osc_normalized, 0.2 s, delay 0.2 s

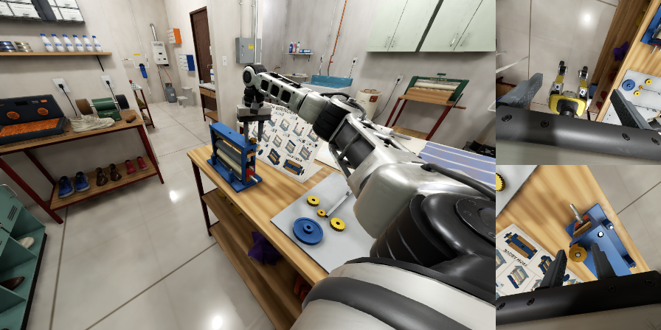R 534 -440 226, 0 1 -100, 46 89 1, 40. L 403 16 531, 0 0 -100, 0 -100 0, 110. Base. Head -40 34. Camera 108 -57 495, 63 -53 -56, -64 -77 0

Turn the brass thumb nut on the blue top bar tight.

[0.000, 0.000, 0.000, 0.000, 0.000, 0.000, 0.60, 0.000, 0.000, 0.000, 0.000, 0.000, 0.000, -1.00, 0.000, 0.000, 0.000, 0.000, 0.000]
